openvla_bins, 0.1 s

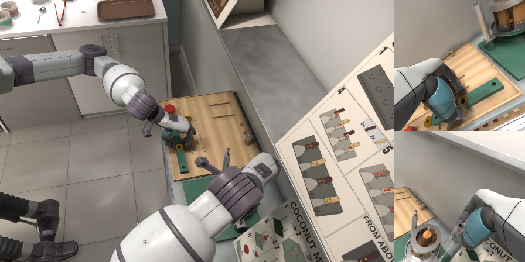R 148 132 810, 1 42 91, 78 -57 26, 6, tips 23 39 153, 24 75 154, 8 56 79. L -72 48 1226, -1 62 78, -98 16 -14, 41, tips 21 -27 153, 30 -89 154, 5 -89 154. Base. Camera 1027, 2 -65 -76

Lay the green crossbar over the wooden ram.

128 129 130 128 128 128 0 128 128 128 128 128 128 128 128 128 128 128 128 128 128 128 88 128 128 128 128 128 128 128 128 128 128 128 128
